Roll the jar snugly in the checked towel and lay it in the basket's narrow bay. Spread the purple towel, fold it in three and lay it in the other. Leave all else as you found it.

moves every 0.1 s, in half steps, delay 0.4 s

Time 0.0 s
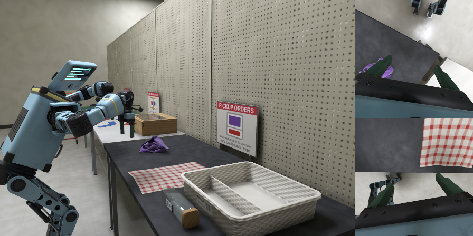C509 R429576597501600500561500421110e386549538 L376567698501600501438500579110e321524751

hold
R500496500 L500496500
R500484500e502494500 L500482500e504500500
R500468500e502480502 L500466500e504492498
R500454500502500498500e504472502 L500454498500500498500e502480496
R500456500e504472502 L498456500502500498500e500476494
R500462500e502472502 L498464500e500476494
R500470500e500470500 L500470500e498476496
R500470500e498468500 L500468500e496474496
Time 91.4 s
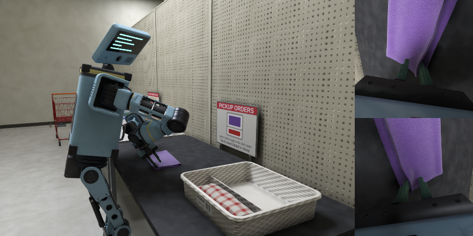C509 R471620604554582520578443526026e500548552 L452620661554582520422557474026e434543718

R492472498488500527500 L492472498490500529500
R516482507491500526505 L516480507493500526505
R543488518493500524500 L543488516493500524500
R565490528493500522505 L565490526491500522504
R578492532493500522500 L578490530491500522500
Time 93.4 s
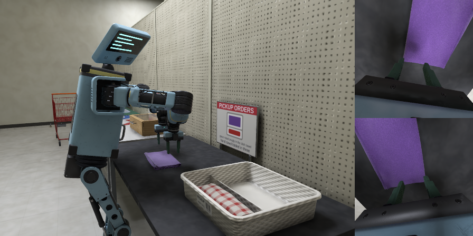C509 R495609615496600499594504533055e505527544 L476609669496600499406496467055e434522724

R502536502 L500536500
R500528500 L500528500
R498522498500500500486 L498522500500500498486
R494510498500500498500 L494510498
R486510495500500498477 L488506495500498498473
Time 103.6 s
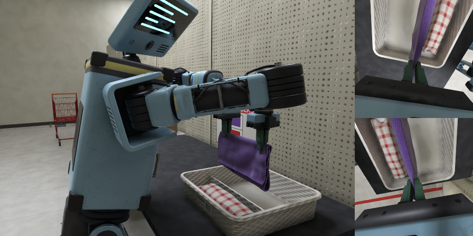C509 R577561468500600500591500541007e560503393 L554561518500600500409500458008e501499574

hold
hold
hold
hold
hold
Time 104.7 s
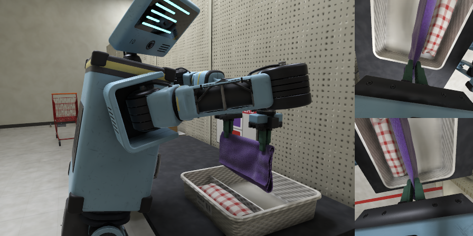C509 R577561467500600500591500541007e560503392 L555561517500600500409500458008e502499572

R508560502 L510560503
R508556502 L508556502
R502558502500498500500 L502558502
R498560500e504522506 L498560500
R496560498e502520504 L496560500
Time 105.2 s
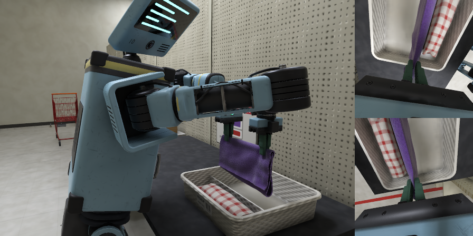C509 R578568467500600500591500541007e561508393 L556568517500600500409500458008e503503572

R498556500 L498556500
R506552502 L508550502
R516546507 L516548507
R527542512 L525544511
R535542516 L535540516
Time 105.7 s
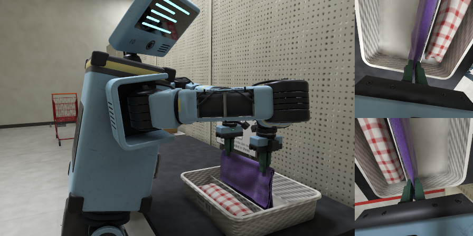C509 R579584467500600500591500542007e562514394 L556584517500600500409500458008e504512571

R541544518 L541544518
R543548520 L543550518
R545550521 L547550521
R547548523e503524544 L547548521
R543542520e501522544 L541544518
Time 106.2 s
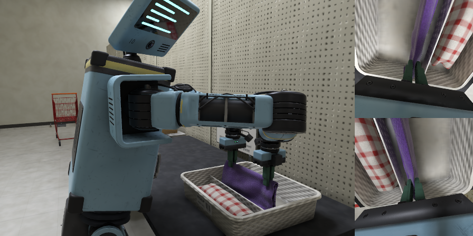C509 R585597470500600500591501542007e563522401 L563597520500600500409500458008e507521567

R535540516e498526538 L537540516
R531532516e496522534 L533532514
R527532512 L528532510
R525528511500500498500 L524528509
R521522511 L522522509
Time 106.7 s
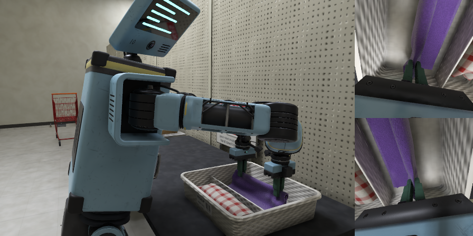C509 R597610476499600499591501542007e564529413 L574610526500600500409500458008e510531557

R518518509 L518520509
R514516505500500500525 L516516505500500500524
R508510504 L510508503
hold
hold
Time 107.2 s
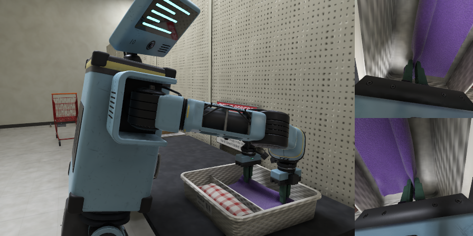C509 R604618479500600500591500541007e563535421 L581618529500600500409500459008e511538547

hold
hold
hold
R502478500 L502480500
R504456500 L504458502
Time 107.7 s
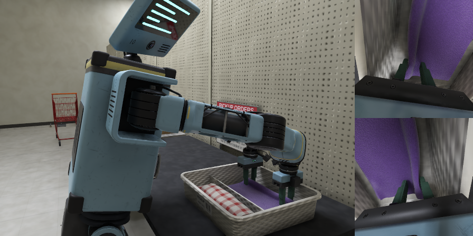C509 R606620480500600500591500541032e562536423 L583619530500600500409500459032e511540544

R506446502 L504448502
R500450500500500500506 L500448500500500500506
R494444498e507462480 L494442498
R486436493500500500505e506456472 L486436493500500500505
R477430487e504456462 L472432490
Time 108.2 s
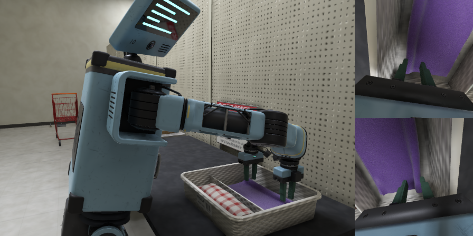C509 R606612480500600500591500542032e563532421 L584612530500600500409500459032e512535547

R465426484500500502506e503456454 L463426486500500500506
R455424479e501454450 L455422481
R451424477500500500505 L451422477500500502506
R451424477 L451424477e484442531
R451426477500500502506 L449426477498500502505e482444527
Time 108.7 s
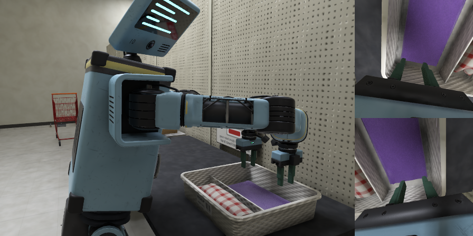C509 R601594478500600500591500541049e565521412 L578594528501600500409501458049e510522559

R455434479 L455434481
R463444484 L463444484500500502500
R478468491 L479468489
hold
L500500500
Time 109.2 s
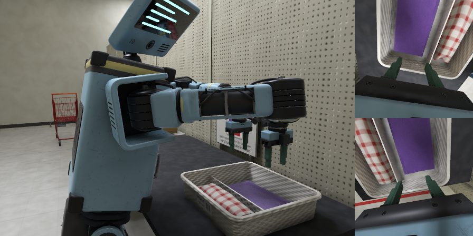C509 R588574471501600500591499541060e563509399 L565574522501600500409501458060e505507569

hold
hold
hold
hold
R500500500
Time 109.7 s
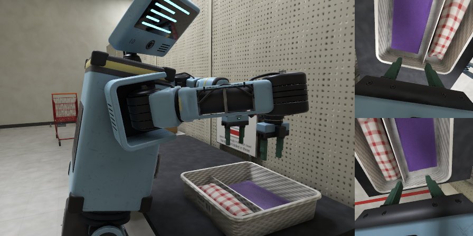C509 R586570470500600500591500541060e562508397 L562569520500600500409500458060e504505570

hold
hold
hold
hold
hold
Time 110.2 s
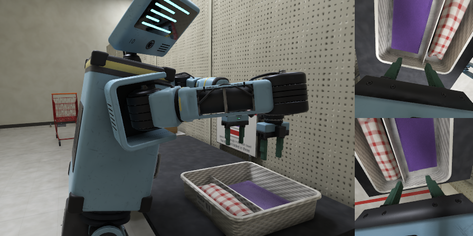C509 R585570470500600500591500541060e562508397 L562569520500600500409500458060e504505570

hold
hold
hold
hold
hold
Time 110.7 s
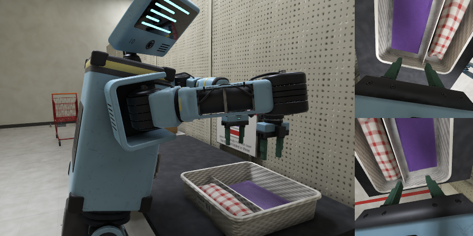C509 R585569470500600500591500541060e562508397 L562569520500600500409500458060e504505570

done
